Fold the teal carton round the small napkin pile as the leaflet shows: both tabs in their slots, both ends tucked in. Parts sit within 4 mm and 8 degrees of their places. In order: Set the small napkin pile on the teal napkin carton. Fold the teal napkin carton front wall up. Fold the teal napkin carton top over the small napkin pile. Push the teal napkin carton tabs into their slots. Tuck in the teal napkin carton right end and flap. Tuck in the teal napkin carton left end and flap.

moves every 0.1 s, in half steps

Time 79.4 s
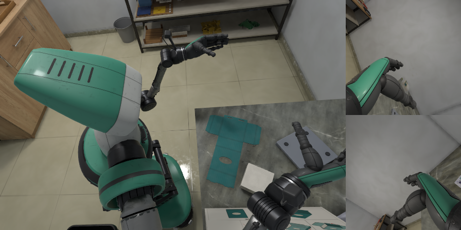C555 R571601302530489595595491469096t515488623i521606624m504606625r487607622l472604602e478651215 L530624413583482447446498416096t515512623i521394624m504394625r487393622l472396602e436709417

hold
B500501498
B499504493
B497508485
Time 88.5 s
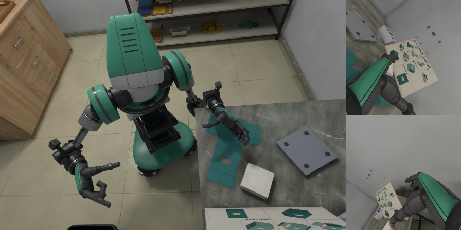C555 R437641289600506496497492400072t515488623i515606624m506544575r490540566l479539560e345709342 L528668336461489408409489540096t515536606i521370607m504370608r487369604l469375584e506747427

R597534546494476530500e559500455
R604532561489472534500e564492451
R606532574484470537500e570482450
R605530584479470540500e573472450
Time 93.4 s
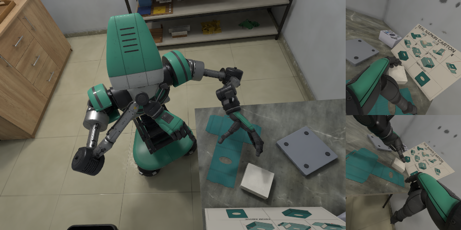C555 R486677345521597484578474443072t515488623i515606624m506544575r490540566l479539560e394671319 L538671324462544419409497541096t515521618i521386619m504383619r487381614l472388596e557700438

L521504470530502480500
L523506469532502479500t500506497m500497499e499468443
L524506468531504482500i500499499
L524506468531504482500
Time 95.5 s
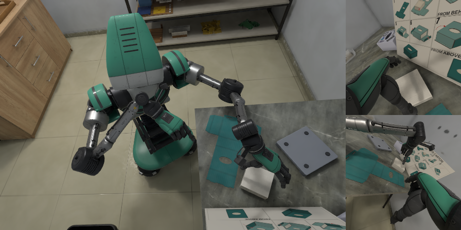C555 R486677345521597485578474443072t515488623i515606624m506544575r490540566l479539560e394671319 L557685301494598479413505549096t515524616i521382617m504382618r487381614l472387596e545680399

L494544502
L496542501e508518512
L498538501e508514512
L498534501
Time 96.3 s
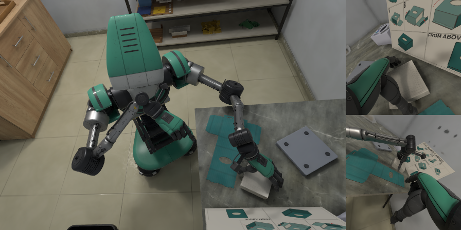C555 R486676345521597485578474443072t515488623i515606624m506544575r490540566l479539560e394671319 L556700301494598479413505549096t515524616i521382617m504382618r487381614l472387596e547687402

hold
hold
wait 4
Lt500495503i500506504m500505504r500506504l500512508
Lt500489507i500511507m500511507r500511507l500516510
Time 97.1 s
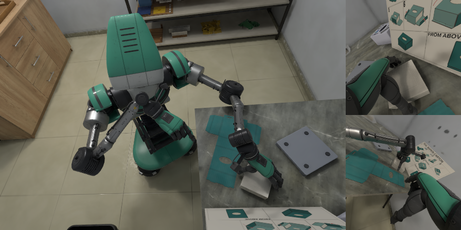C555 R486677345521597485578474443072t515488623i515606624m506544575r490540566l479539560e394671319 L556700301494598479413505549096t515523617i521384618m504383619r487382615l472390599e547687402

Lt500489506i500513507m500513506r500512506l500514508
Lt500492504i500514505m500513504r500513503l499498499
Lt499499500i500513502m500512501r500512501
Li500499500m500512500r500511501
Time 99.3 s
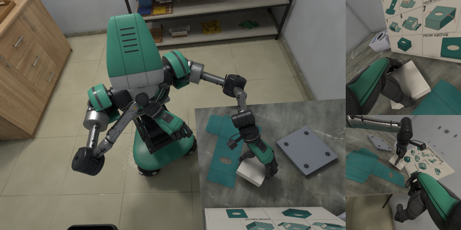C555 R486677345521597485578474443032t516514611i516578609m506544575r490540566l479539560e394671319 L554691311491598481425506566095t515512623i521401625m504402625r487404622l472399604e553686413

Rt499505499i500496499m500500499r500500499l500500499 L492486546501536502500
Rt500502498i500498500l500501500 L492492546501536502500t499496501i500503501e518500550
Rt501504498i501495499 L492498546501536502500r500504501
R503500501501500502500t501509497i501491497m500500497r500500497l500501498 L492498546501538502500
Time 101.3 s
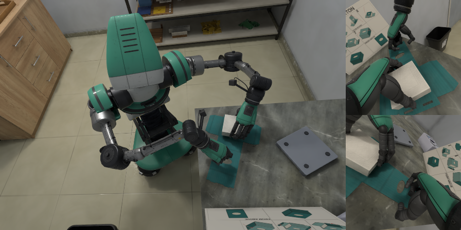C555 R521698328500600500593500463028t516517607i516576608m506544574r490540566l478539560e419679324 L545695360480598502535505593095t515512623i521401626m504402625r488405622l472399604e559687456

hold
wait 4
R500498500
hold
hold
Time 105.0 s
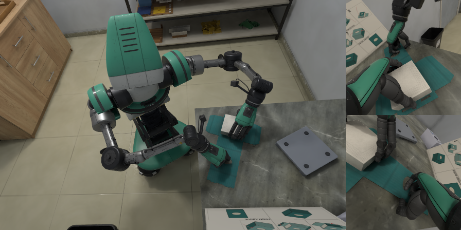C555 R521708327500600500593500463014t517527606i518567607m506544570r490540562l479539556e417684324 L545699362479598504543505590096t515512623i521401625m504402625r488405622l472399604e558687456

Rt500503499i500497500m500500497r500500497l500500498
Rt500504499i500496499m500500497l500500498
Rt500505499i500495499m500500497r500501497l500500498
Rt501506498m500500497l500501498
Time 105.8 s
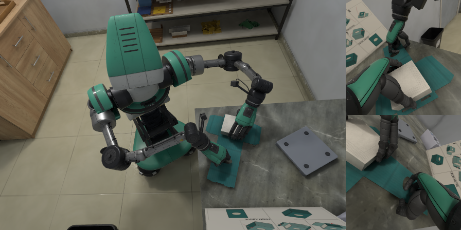C555 R521706327497600493593500463014t517527606i517567607m506545563r490542557l479541551e419681325 L545699362479598504543505590096t515513623i521401625m504402625r488405622l472399604e558687456

R503468508467500512500t500503499i500497499m500500501r500501500l500501500
R505466511465500513500m500500502r500500501l500500501
R506468513467500515500
R506468513468500514500r500500501
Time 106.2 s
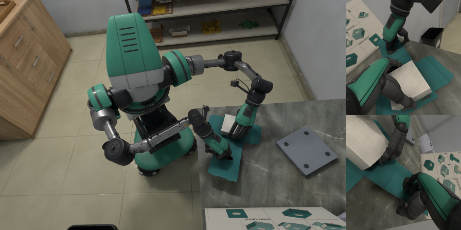C555 R521699329488594469593500463014t517527607i517567607m506545564r490542557l478541552e425672328 L545699362479598504543505590096t515513623i521401625m504402625r488405622l472399604e558687456

R506470517467500512500t501504498i501496498
R508470519465500513500t501505498r500501499e531450530
R508472519468500514500t501506498i501495498m500500499l500500499e529442534
R506478517472500511500t500505499i500496500e526450533
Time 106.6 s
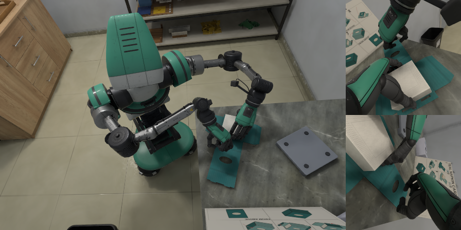C555 R523692332479582447593500463008t518531605i518563605m506545564r490543557l478541552e432662334 L545699362479598504543505590096t515512623i521401625m504402625r488405622l472399604e558687456

R504488509483500506500t500498501i499501502m500499510r500498509l501498508e513468520
Rt500497502i499503502m500499507r500498506l501498506 L500504500
Rm500500506
Rm500500502r500500502l500500502
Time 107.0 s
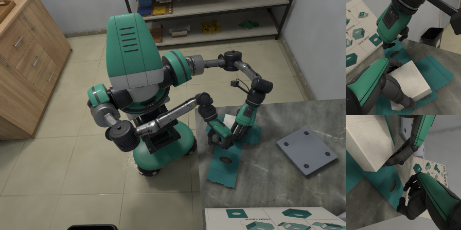C555 R523690333477577441593500463009t518530606i518564607m506544571r490541563l479539557e433658337 L545699362479598504543505590096t515513623i521401625m504402625r488405622l472399604e558688456

Rm500500502 L500500500
Rm500500502r500500502
Rr500500502
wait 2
R500498500498500501500 L500504500
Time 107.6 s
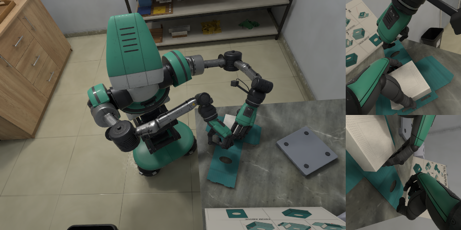C555 R523690333477577441593500463009t518530607i518564607m506543574r490541566l478539559e433658337 L545699362479598504543505590096t515513623i521401626m504402625r488405622l472399604e558687456

R500496500497500502500 L500508500
R499502496503500498500
R496512491514500493500e483504485
R495520484525500491500e470506476
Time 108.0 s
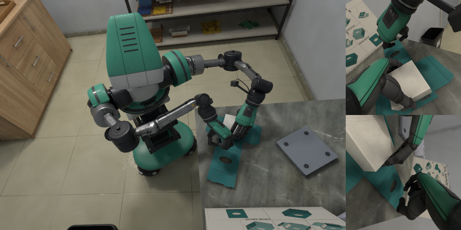C555 R523691332478580444593500463009t518530607i518564607m506543574r490541566l478539559e432658335 L545699362479598504543505590096t515513622i521400625m504402625r488405622l472399604e558687457

R492524481530500488500e467514471
R494528483535500487500e463522469
R495528484535500487500e467530471 L500506500
R496520486527502490500
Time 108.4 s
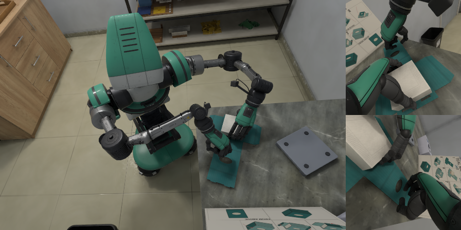C555 R522697329486592465593500463009t518530607i518564607m506543574r490541566l478539559e425663329 L545699362479598504543505590096t515513622i521400625m504402625r488405622l472399604e558687457

R496516491519502492500
R499508496
R500504500
hold
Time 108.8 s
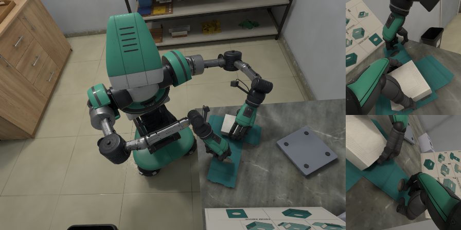C555 R521700328489596473593500463009t518530607i518564607m506543574r490541566l478539559e422666327 L545699362479598504543505590096t515513622i521400625m504402625r488405622l472399604e558687457

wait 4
R503500501
hold
hold
hold
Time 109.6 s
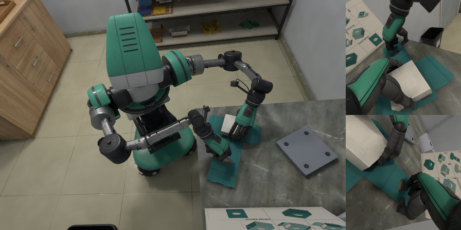C555 R521700328489595472593500463009t518530607i518564607m506543574r490541566l478539559e423666328 L545699362479598504543505590096t515513622i521400625m504402625r488405622l472399604e558687457

L500500500500500500500
hold
R500500500
hold
L500500500500500500500
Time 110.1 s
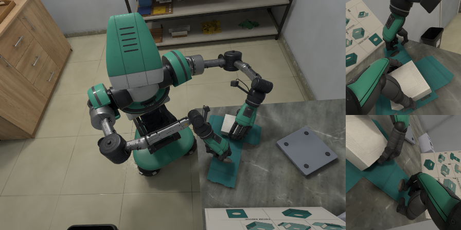C555 R521700328489595472593500463009t518530607i518564607m506543574r490541566l478539559e423666328 L545699362479598505543505590096t515513622i521401625m504402625r488405622l472399604e558687456

L500500500
hold
hold
L500500500
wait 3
Rt500497500i500502500 Lt500496501i499503500
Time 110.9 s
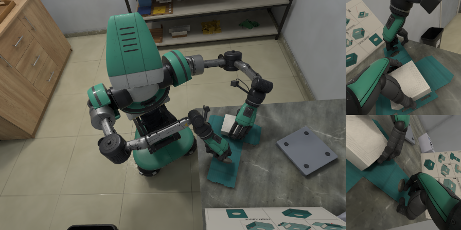C555 R521700328489595472593500463009t518530607i518564607m506543574r490541566l478539559e423666328 L545699362479598505543505590096t515513623i521401626m504402625r488405622l472399604e558687456

Rt499492500i499508500 Lt500498501i500501500r500501500
Rt498488501i498513500 Lt500501500i500499500r500499500
Rt498489502 Lt500501500i500498500m500498500l500499499
Rt498493500 Lt500499500i500498500m500497500r500498500l500498499
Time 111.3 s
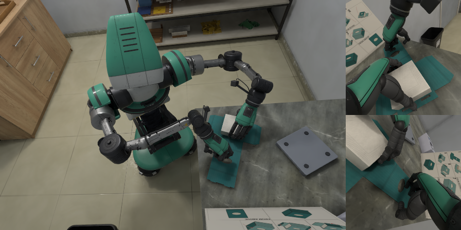C555 R521700328489595472593500463024t516520607i516575608m506544574r490541566l478539559e423666328 L545699362479598505543505590096t515516622i521400625m504402625r488404622l472399604e558687456

Rt500497500 Lt500501500i500498500m500497500r500497500l500497499
Lt500502499i500497500m500494500r500494500l500496497
Rt501500500 Lt499508496i500490496m500489497r500486497l500493495
Lt499511493i500481490m500485493r500485495l499487491
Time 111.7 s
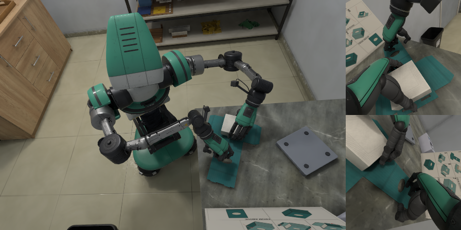C555 R521700328489596473593500463031t516516607i516578608m506544574r490541566l478539559e423666328 L545699362479598505543505590096t515519620i521394624m504394625r487396621l473396602e558687456

Lt499509494i500482488m500486493r500484492l499488491
Lt500503497i500490493m500492495l500493495
Lt500500499l499496496
Li500502500
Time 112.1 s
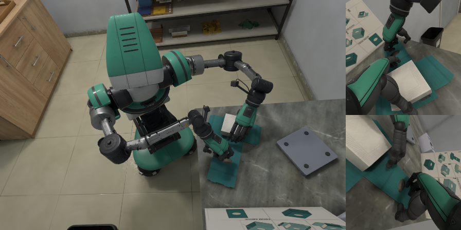C555 R521700328489595473593500463030t516516607i516578608m506544574r490541566l478539559e423666328 L545699362479598505543505590096t515527615i521379615m504381618r487380613l472385594e558687456

Lt500499500
Ll500499500
R501494502
R501488504
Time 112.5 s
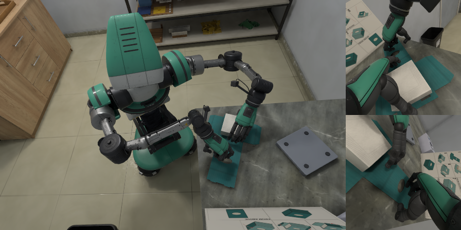C555 R522699328489596473593500463030t516516607i516578608m506544574r490541566l478539559e423665328 L545699362479598505543505590096t515525615i521381615m504381617r487380613l472383592e558687456

R500480507502502499500 L500494500
R499472510502506496500 L500490500
R497470514506514494500 L499476498
R494472516508522490500 L498460497
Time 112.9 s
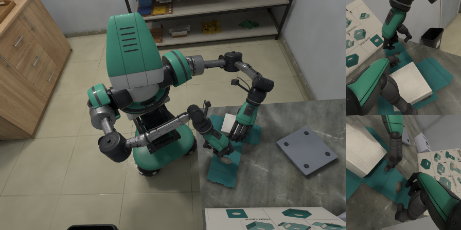C555 R521694331490597476590498456030t516516607i516578608m506544574r490541566l478539559e423664328 L545695362479598505543505590096t515525615i521381615m504381617r487380613l472383593e559688455

R492476517510528489500 L497452481
R493480519511530488500 L499452462503498501500
R496488524513530487500 L496456438504498499500
R501494528513532487500 L494460421504498499500
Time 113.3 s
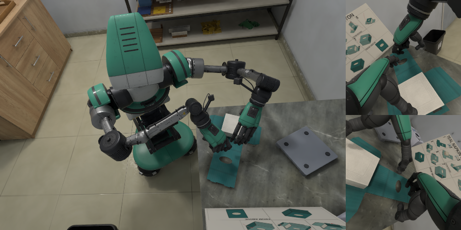C555 R520690336496599487577495437030t516516607i516578608m506544574r490541566l478539559e424662329 L545685352479598506542503591096t515526615i521381615m504381617r487380613l472383593e559689440

R505498533511532488500e518492512 L489472409506498498500
R507500536510530486500 L482482407506498498500
R505502537510530486500 L474494405503496498500
R505502537511530488500 L470502403502496499500
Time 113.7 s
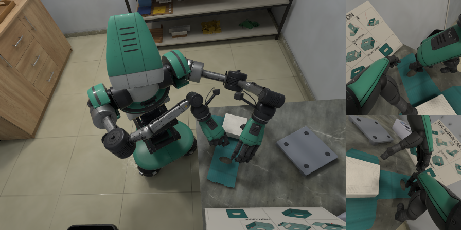C555 R522691344504600495560494420030t516516607i516578608m506544574r490541566l478539559e428662331 L541682332479597510540499592096t515526615i521381615m504381617r487380613l472383593e555685417

R507502536511532488500e521488517 L468508404503498498500
R510502537513532487500e518476520 L468510404503498498500
R509500535511530488500e512474518 L469510408502498499500
R505500533510526489500e512474518 L471508416502498499500
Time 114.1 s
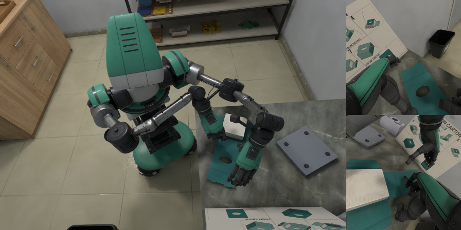C555 R524691351512599501542496409030t516516607i516578608m506544574r490541566l478539559e432658335 L535684314479597513539496592096t515526615i521381615m504381617r487380613l472383593e546680400

R503500527508520490500e507476514 L478508433
R502500518506514494500e504486509 L485506455499498498500
R501500509e504492507 L493502478499498498500
Re502496503 L498500494
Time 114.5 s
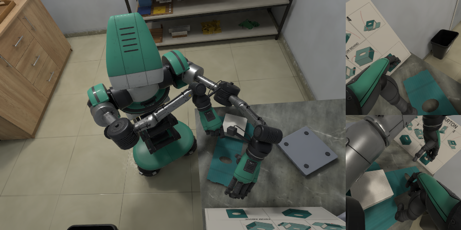C555 R525691355517599504532498405030t516516607i516578608m506544574r490541566l478539559e433655338 L531685304480597514538494592096t515526615i521381615m504381617r487380613l472383593e539675391

R501500502500500500500
hold
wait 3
R498498501
hold
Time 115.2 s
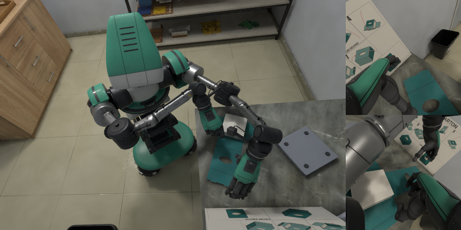C555 R525691355517598504532498405030t516516607i516578608m506544574r490541566l478539559e433655338 L531685304480597514538495592096t515526615i521381615m504381617r487380613l472383593e539676392

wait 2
Lt500499501i500501502r500501500
Lt500496504i501505505m501503502r500520505l500506505
Lt501491506i502510507m502508505r500558496l502535514
Lt502489506i502512507m502511507r502572470l506568499
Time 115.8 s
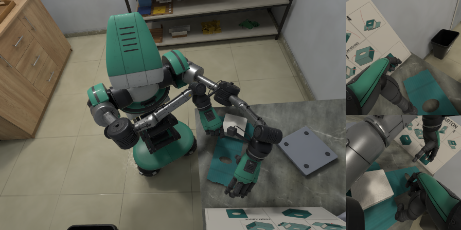C555 R525691355517598504532498405030t516516607i516578608m506544574r490541566l478539559e433655338 L531685304480597514538495592096t515522619i522385620m505384620r487407618l472395601e539676392

Lt502491504m502510505r503553453l507567467
Lt499495502m501506503r502520462l505538455
Lr501504481l502509472
Lr500501493l500500491
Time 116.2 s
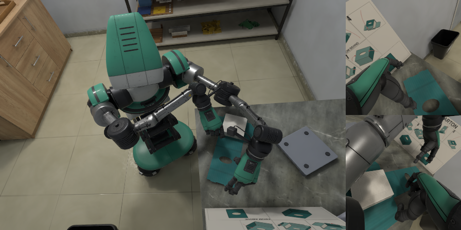C555 R525691355517598504532498405030t516516607i516578608m506544574r490541566l478539559e433655338 L531685304480597514538495592096t515513623i523394624m506394625r490459570l479461564e539676392

hold
Lr500500498l500500498
hold
Ll501500498
Rt500499501i500502503m500500502
Rt501494509i501509512m499502516
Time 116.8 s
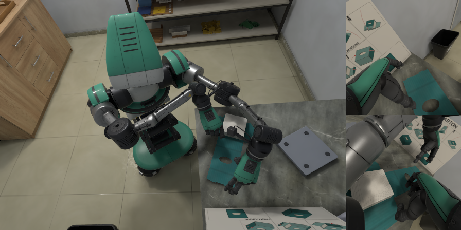C555 R525691355517598504532498405031t516516608i516579608m506544574r490541566l478539559e433655338 L531685304480597514538495592096t515513623i523394624m506394625r490460566l479461561e539676392

Rt503485515i502519516m498515536 Ll500500499
Rt500477513i504520512m499547546
Rt498480507i507513505m501558533
Rt500488501m502540512
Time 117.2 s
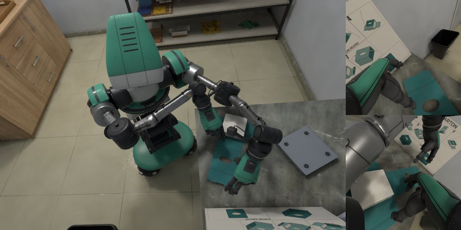C555 R525691355517598504532498405086t517493624i520602625m505585625r490541566l478539559e433655338 L531685304480597514538495592096t515513623i523394624m506394625r490460566l479461560e539676392

Rt498495499i504504499m502521500
Ri501503499
Rm500505500
hold
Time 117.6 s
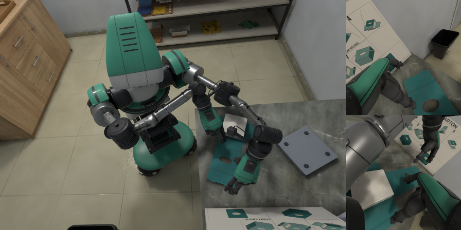C555 R525691355517598504532498405096t515488623i524605624m506606625r490541566l478539559e433655338 L531685304480597514538495592096t515513623i523394624m506394625r490460566l479461560e539676392

hold
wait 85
R500496500t500510502i500495501m500496500 L500496500
R498492501t500515502i500490501m500490500e497484502 L500490500
R497482502t500515501i500488500m500488500e493474507 L500480500
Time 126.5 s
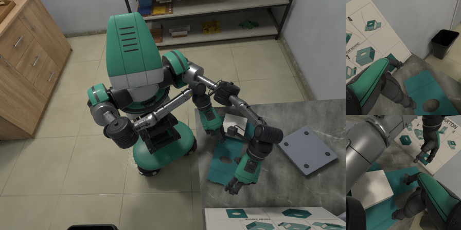C555 R525691355517598504532498405090t515496625i523599626m506602625r490541566l478539559e433653338 L531684304480597514538495592096t515513623i523394624m506394625r490460566l479461560e539675391

R494472502t500511500m500488500e490472507 L502468499
R489464502t500503499i500492499m500488500e488468508 L508456497
R488460503t500504500m500495500e486468507 L512446497
R486462500500494500500i500499500m500499500 L517438503
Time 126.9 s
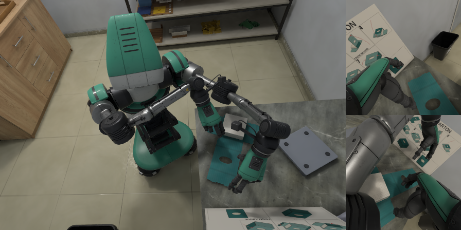C555 R523684356517598504532498405067t515506624i523588625m506587625r490541566l478539559e430647340 L533675303479597514538495592096t515513623i523394624m506394625r490460566l479461560e535667389

R486474493499488503500t500507500i500498500m500499500r500500499 L521442515
R490490480498480504500t500501500m500498500r500499500 L530448528496500501500
R495504470496472505500t500503500i500496500m500497500r500500499 L536458544494500502500
R497512466496468505500t500498500i500499500m500499500r500499500 L538470559496498501500
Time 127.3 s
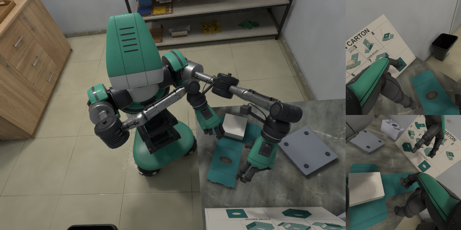C555 R521681352514599504545497411061t515510624i523586625m506586625r490540566l478539559e426647336 L539664309479597511538498592096t515513623i523394624m506394625r490460566l479461560e536661391

R496514464496466505500t500498500r499500500 L534480566496498501500
R493516464496464505500r500500501 L523496568496500501500e557538558
R493516464496464505500 L513514568496500501500e556546564
R494516466496466505500 L506528568e549552568
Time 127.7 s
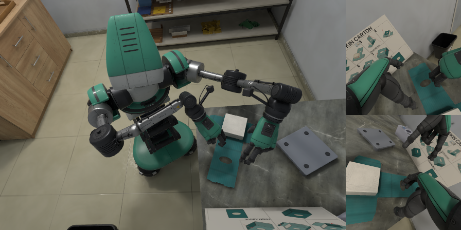C555 R519685343508600504569497428062t515509624i523585625m506586625r490540566l478539559e419652330 L545664325480598507537501593096t515513623i523394624m506394625r490460566l479461560e548669403

R496516464496466505500 L503534570498500501500
R496516464496466505500 L500536569
R494516466496466505500 L500536569499502503500
R496516464496466505500e482518488 L502536568499502503500
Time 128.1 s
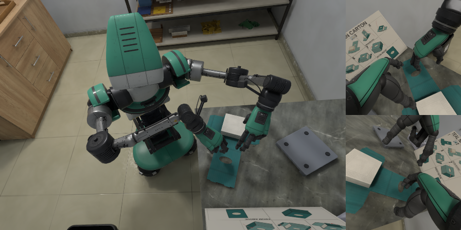C555 R518689335503600502585498448062t515509624i523585625m506586625r490540567l478539559e415657326 L545672340479598506537503593096t515513623i523394624m506394625r490460566l479461560e556680419

R497518466496468505500 L502536568498500501500
R501524473496476505500 L500536569498500501500
R506532480497484502500 L500538569498500501500
R510538489498490501500 L501534564
